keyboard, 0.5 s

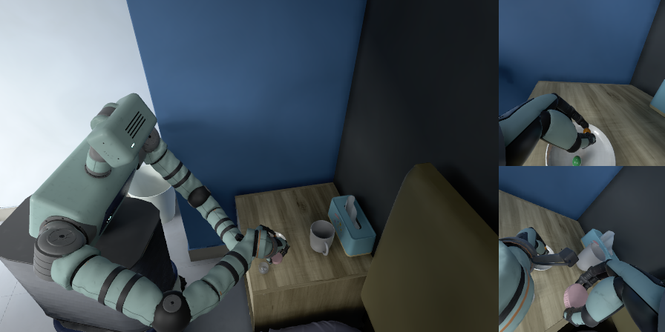R 59 931 621, 0 100 1, 77 0 64, 35, tips 12 15 105, 20 62 106, 6 63 106. L 64 1027 779, 76 60 23, 29 -1 -96, 3, tips 13 -28 105, 13 -50 105, 5 -37 60. Base. Camera 1546, -2 65 76, 100 3 0

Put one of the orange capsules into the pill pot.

R> x15 L> a35 r17 s77 i1 e16 l4 x3
